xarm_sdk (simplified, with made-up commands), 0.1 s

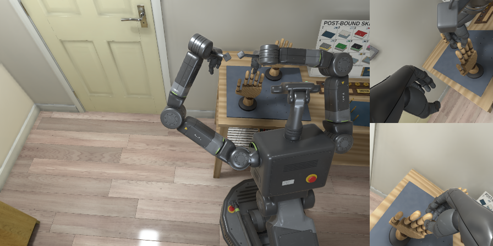R 477 61 1048, 5 0 -100, 96 -28 5, 9, tips 15 35 124, 22 62 127, 3 56 126, -12 70 122, -28 72 109. L 470 255 1100, 0 0 -100, -77 64 0, 29, tips 15 -25 125, 21 -69 126, 4 -69 126, -13 -69 122, -28 -71 109. Base. Camera -347 490 1917, 56 -6 -83, -16 -99 -4
right.set_servo_cartesian([477.1, 61.3, 1048.3, 177.0, -1.0, 73.5])
right.set_gripper_position(80)
right.move_thumb(14.8, 35.0, 124.3)
right.move_index(22.1, 62.3, 127.2)
right.move_middle(3.4, 55.7, 125.5)
right.move_ring(-12.2, 69.6, 121.6)
right.move_little(-27.9, 71.9, 109.4)
left.set_servo_cartesian([470.1, 255.4, 1099.6, 179.9, 0.0, -129.9])
left.set_gripper_position(255)
left.move_thumb(14.8, -25.2, 124.9)
left.move_index(21.4, -69.0, 125.5)
left.move_middle(4.3, -68.9, 125.7)
left.move_ring(-12.8, -69.0, 121.7)
left.move_little(-27.7, -71.4, 109.2)
base.move(0.0, 0.0, 0.0)

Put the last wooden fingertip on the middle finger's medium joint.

right.set_servo_cartesian([477.2, 62.9, 1061.6, 177.8, -0.7, 73.5])
right.set_gripper_position(97)
right.move_thumb(15.9, 34.6, 124.3)
right.move_index(22.0, 63.5, 127.1)
right.move_middle(3.4, 58.4, 125.5)
right.move_ring(-12.2, 72.1, 121.6)
right.move_little(-27.9, 74.4, 109.4)
left.set_servo_cartesian([469.6, 255.2, 1100.2, 179.9, 0.1, -129.9])
left.set_gripper_position(256)
left.move_thumb(14.9, -25.2, 124.9)
left.move_index(21.3, -69.1, 125.5)
left.move_middle(4.4, -69.0, 125.6)
left.move_ring(-12.8, -68.9, 121.8)
left.move_little(-27.6, -71.2, 109.2)
base.move(0.1, 0.2, 0.0)
